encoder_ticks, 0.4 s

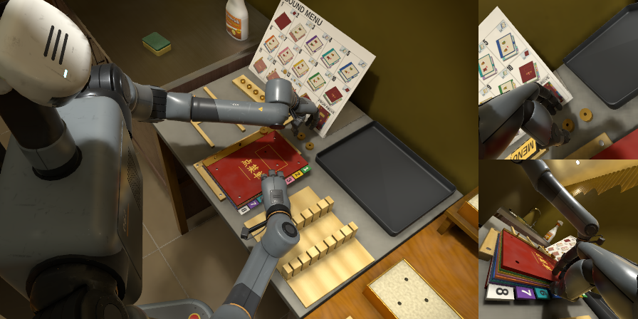R joints 29 4 -68 55 -35 26 58, 424 261 42, 7 64 -77, 8 76 64, 12, tips 17 33 124, 25 61 125, 6 61 124, -14 61 121. L joints 6 41 -13 86 16 -56 44, 574 461 48, -1 0 -100, -89 -45 1, 40, tips 17 -19 124, 26 -75 125, 6 -75 124, -13 -40 67. Torso joints 799. Base. Camera 261 -396 1042, 8 61 -79, 99 -13 -1
2378,2090,1276,2677,1646,2338,2708,12,17,33,124,25,61,125,6,61,124,-14,61,121,2115,2511,1904,3028,2231,1409,2553,40,17,-19,124,26,-75,125,6,-75,124,-13,-40,67,799,0,0,2048

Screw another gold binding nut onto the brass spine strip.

2378,2087,1277,2674,1646,2339,2706,11,18,34,124,25,62,125,6,60,124,-13,61,121,2114,2498,1896,2999,2218,1438,2556,40,17,-18,124,26,-75,125,6,-75,124,-13,-40,67,799,0,0,2048
